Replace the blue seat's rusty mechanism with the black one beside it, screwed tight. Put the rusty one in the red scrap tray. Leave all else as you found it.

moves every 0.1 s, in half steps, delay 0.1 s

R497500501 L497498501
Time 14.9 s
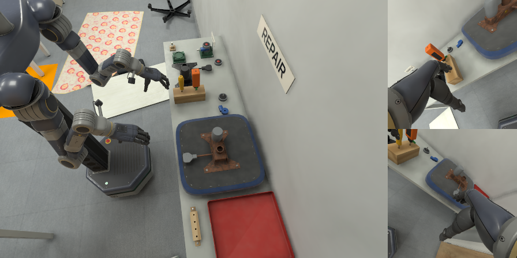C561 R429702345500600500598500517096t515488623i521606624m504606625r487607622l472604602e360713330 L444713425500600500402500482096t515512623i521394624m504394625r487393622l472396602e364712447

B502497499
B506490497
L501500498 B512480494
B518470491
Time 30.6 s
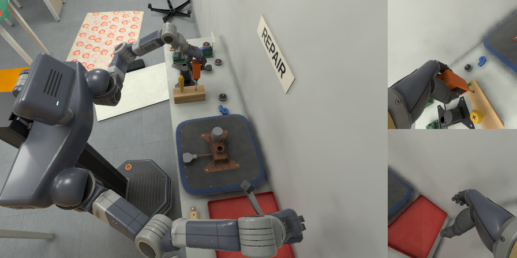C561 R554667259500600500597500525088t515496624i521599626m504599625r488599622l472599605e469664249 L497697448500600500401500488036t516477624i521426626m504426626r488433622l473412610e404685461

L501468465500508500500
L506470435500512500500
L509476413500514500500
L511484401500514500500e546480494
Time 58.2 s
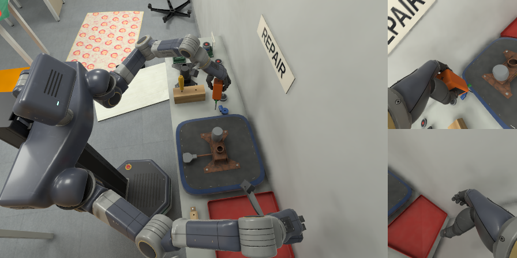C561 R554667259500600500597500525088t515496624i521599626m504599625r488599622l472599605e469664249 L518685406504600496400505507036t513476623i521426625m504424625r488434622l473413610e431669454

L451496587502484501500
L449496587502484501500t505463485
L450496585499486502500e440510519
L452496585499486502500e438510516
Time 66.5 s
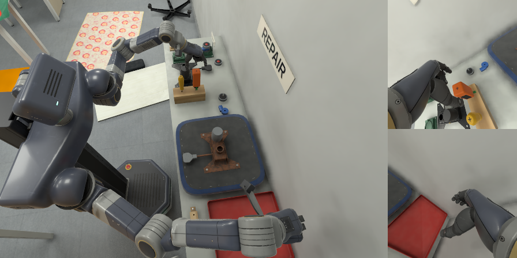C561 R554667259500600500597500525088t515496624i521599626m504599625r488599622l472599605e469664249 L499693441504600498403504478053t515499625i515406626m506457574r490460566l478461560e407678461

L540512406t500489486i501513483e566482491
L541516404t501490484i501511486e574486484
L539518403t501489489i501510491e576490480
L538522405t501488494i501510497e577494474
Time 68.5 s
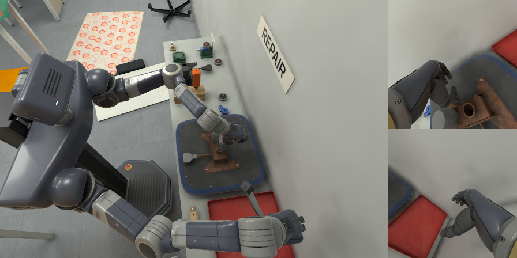C561 R554668259500600500597500525088t515496624i521599626m504599625r488599622l472599605e469664249 L543719342507600498401506491010t517471606i518435608m506456575r490460566l479461560e471677406

L521570448502534492500e505540470
L513570464501530492500
L506562481500522494500
L502548494499512497500
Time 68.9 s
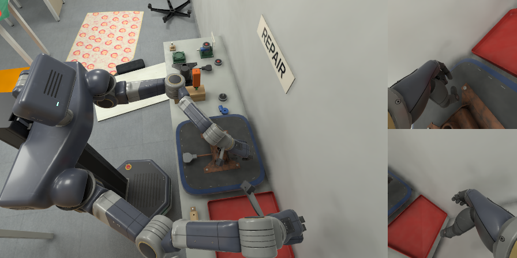C561 R554667259500600500597500525088t515496624i521599626m504599625r488599622l472599605e469664249 L548734331510599498402510515010t517471606i518435608m506456575r490460566l479461560e472685402

L498528499499506497500
L497514501501504498500
L497508501
L497504501
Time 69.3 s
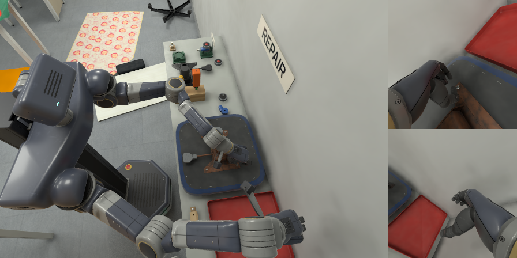C561 R554667259500600500597500525088t515496624i521599626m504599625r488599622l472599605e469664249 L548740330511599498403511520010t517471606i518435608m506456575r490460566l479461560e471688402

hold
hold
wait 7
L499498504
hold
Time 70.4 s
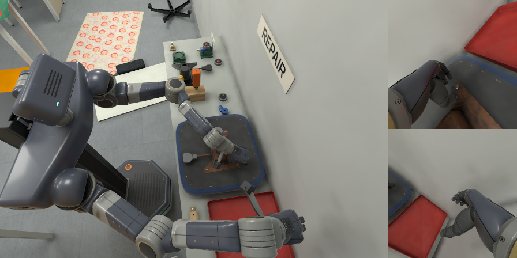C561 R554667259500600500597500525088t515496624i521599626m504599625r488599622l472599605e469664249 L548740330511599498403511520010t517471606i518435608m506456575r490460566l479461560e471688402

L497498503
hold
hold
L496510501
L496520501498502499500
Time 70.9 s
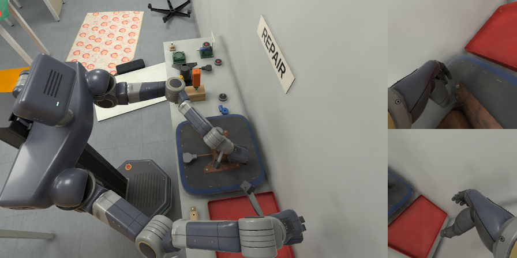C561 R554667259500600500597500525088t515496624i521599626m504599625r488599622l472599605e469664249 L548741330511599498403511520010t517471606i518435608m506456575r490460566l479461560e471689402

L496522501
L497518503
L497516501e502500494
L497512501e502500494
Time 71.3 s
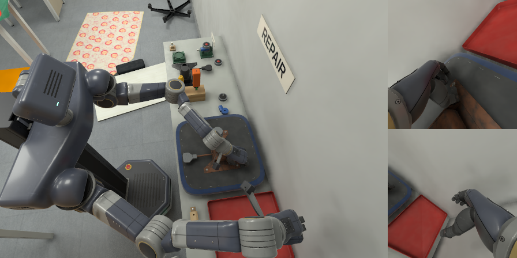C561 R554667259500600500597500525088t515496624i521599626m504599625r488599622l472599605e469664249 L548746330511599497403512521010t517470606i518435608m506456575r490460566l479461560e471691402

L497506501
hold
hold
Lt500502501
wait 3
L495500503t500498501i500504500
Lt500497501i500505500
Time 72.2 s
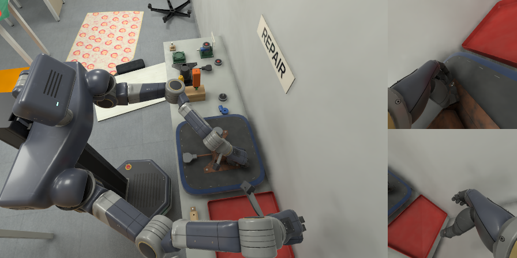C561 R554667259500600500597500525088t515496624i521599626m504599625r488599622l472599605e469664249 L548746330511599497403511521010t518470606i518435608m506456575r490460566l479461560e471691402

L497500501t500497501
Lt500497500i501505500
Li501505500
Lt500498500i501505500
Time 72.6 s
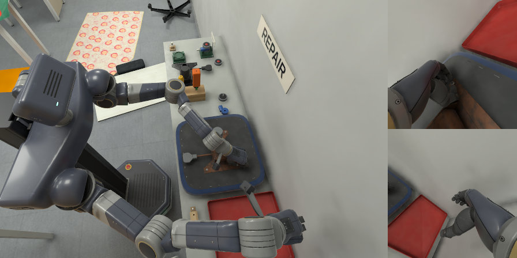C561 R554667259500600500597500525088t515496624i521599626m504599625r488599622l472599605e469664249 L548746330511599497403512521003t518467606i518441608m506456575r490460566l479461560e471691402

Lt500503500i500505500
Lt500501500i500501499
Lt500499500i500501499m500500498r500500498l500500498
Lt500498500m500500497r500500497
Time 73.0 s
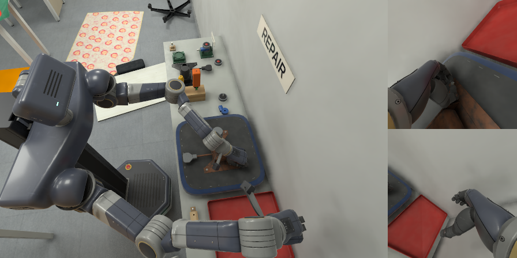C561 R554667259500600500597500525088t515496624i521599626m504599625r488599622l472599605e469664249 L548746330511599497403512521002t517468606i519444608m506456575r490460566l479461560e471691402

Ll500500497
Lt500498499i500502499m500500497r500500497
Lr500499498l501500498
L497498501m500500498
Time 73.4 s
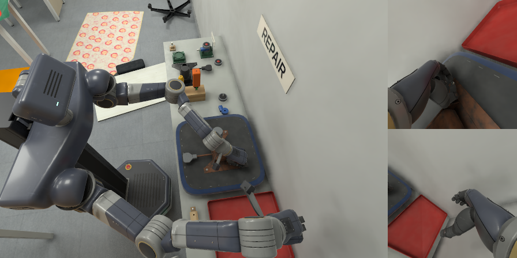C561 R554667259500600500597500525088t515496624i521599626m504599625r488599622l472599605e469664249 L548747330511599497403512521001t517466606i519444608m506456571r490460562l478461557e471691402

L497490501t500499500r500499499
L497482501
L497478501
L496478499
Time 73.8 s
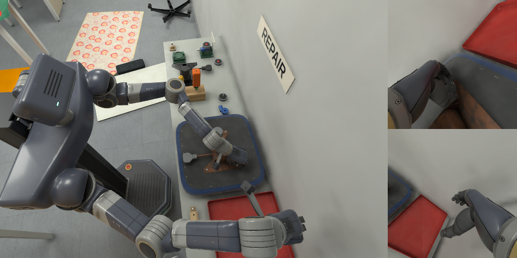C561 R554667259500600500597500525088t515496624i521599626m504599625r488599622l472599605e469664249 L548744330511599497403512521001t517466606i519444608m506456570r490459562l479461556e471690403

L489476488500504500500
L479474474500508500500
L466478454500512500500
L454484433500516500500e507490471
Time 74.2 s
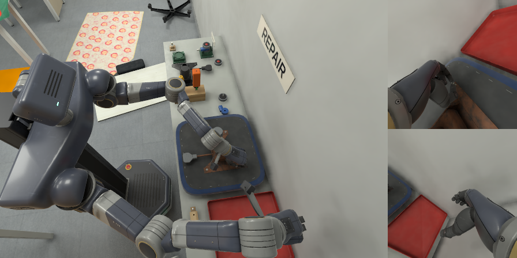C561 R554667259500600500597500525088t515496624i521599626m504599625r488599622l472599605e469664249 L543739324511599497404512526001t517466606i519444608m506456570r490459562l479461556e471688401

L448492420500516500500e508490461
L444498417500514500500
L442502417500514500500
L444502419500514500500
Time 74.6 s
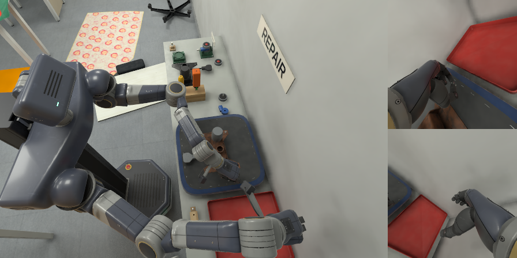C561 R554667259500600500597500525088t515496624i521599626m504599625r488599622l472599605e469664249 L532738305511599496408512537001t517466606i519444608m506456570r490459562l479461556e473687392

L446504420500514500500e500502448
L444504419500516500500e499498443
L444502417498516499500e497498442
L444502417498514499500
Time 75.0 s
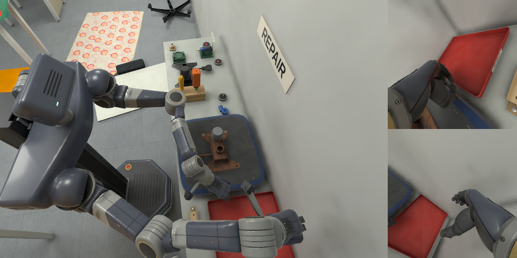C561 R554668259500600500597500525088t515496624i521599626m504599625r488599622l472599605e469664249 L520739287510599494413512548001t517466606i519444608m506456570r490459562l479461556e473687379

L444502419500514500500
L444502419500514500500
L446508420498514499500e483500434
L445514422498514499500
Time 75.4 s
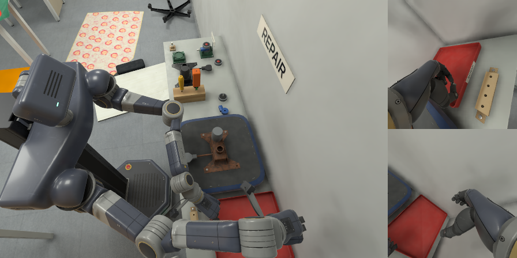C561 R554667259500600500597500525088t515496624i521599626m504599625r488599622l472599605e469664249 L508741268509599493418511557001t517466606i519444608m506456570r490459562l479461556e470688365

L451526428500516500500
L459538439500516500500
L471540459498512499500
L483538482498506499500
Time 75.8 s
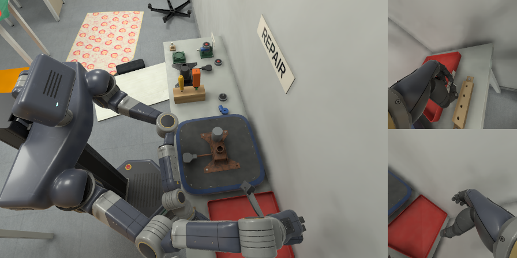C561 R554668259500600500597500525088t515496624i521599626m504599625r488599622l472599605e469664249 L499748254508599493425511565001t517466606i519444608m506456570r490459562l479461556e464692354

L493526496
L497516501
L498508499
L497504501
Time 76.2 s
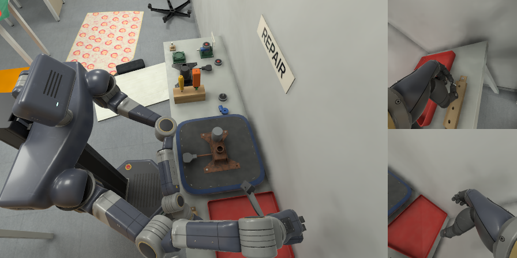C561 R554667259500600500597500525088t515496624i521599626m504599625r488599622l472599605e469664249 L498753253508599492426511566001t517466606i519444608m506456570r490459562l479461556e463694352

hold
hold
hold
L497498501
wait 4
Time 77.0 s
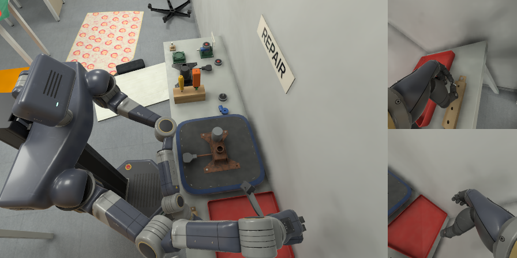C561 R554667259500600500597500525088t515496624i521599626m504599625r488599622l472599605e469664249 L498753253508599492426511566001t517466606i519444608m506456570r490459562l479461556e463694352

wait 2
L496502501501502498500
L494506500
L493508502
L495508503
L497506501
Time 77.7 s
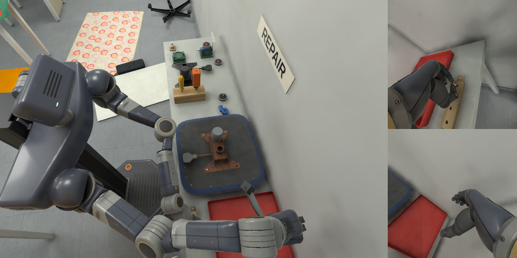C561 R554667259500600500597500525088t515496624i521599626m504599625r488599622l472599605e469664249 L497755253509599492426512567001t517466606i519444608m506456570r490459562l479461556e463695352

L499504502
L501504503
L503504503
L502502501
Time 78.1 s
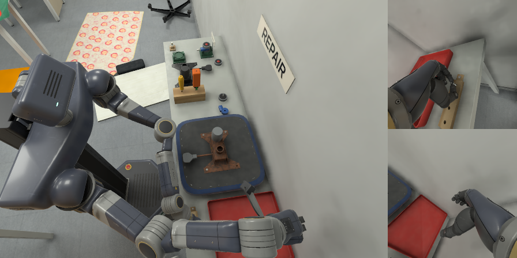C561 R554667259500600500597500525088t515496624i521599626m504599625r488599622l472599605e469664249 L498757253509599492426512566001t517466606i519444608m506456570r490459562l479461556e462696352

L500502500
L497504501
L497504503
L497506503
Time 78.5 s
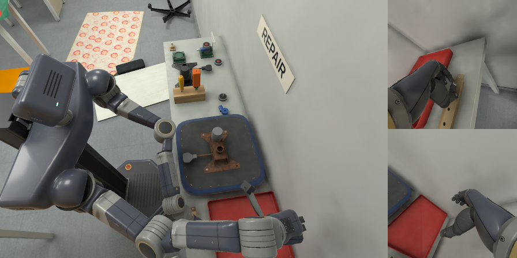C561 R554667259500600500597500525088t515496624i521599626m504599625r488599622l472599605e469664249 L498758253509599492426512566001t517466606i519444608m506456570r490459562l479461556e462696352

L497506503e499496496
hold
hold
hold
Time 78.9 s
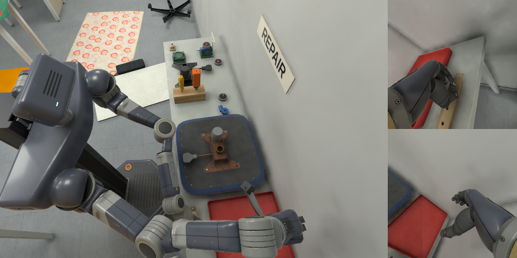C561 R554667259500600500597500525088t515496624i521599626m504599625r488599622l472599605e469664249 L498759253509599492426512566001t517466606i519444608m506456570r490459562l479461556e462696351

Li500501500
Lt501500500i500501500
Lt500502500i500498500
Lt500504501i500497500
